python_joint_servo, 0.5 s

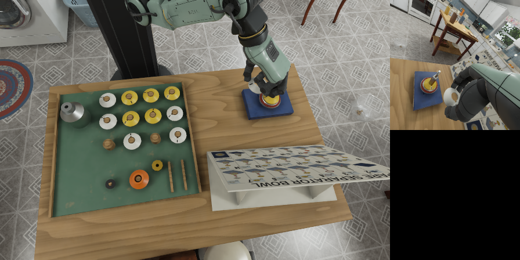R joints -43 25 102 3 -91 -5, 513 444 187, 0 -1 -100, 66 75 -1, 49, tips 19 21 149, 31 89 150, 8 89 150, -13 51 67. Torso joints 737. Base. Camera 821 172 707, -34 11 -94, 15 99 6
arm.servo_j([-0.747, 0.438, 1.788, 0.060, -1.591, -0.086])
arm.gripper.move(0.049)
arm.move_thumb(0.019, 0.021, 0.149)
arm.move_index(0.031, 0.089, 0.150)
arm.move_middle(0.008, 0.089, 0.150)
arm.move_ring(-0.013, 0.051, 0.067)
torso.move(0.737)
base.move(0.000, 0.000, 0.000)

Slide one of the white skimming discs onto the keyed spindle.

arm.servo_j([-0.864, 0.555, 1.566, 0.050, -1.477, -0.075])
arm.gripper.move(0.035)
arm.move_thumb(0.020, 0.036, 0.147)
arm.move_index(0.030, 0.081, 0.149)
arm.move_middle(0.008, 0.082, 0.148)
arm.move_ring(-0.013, 0.051, 0.068)
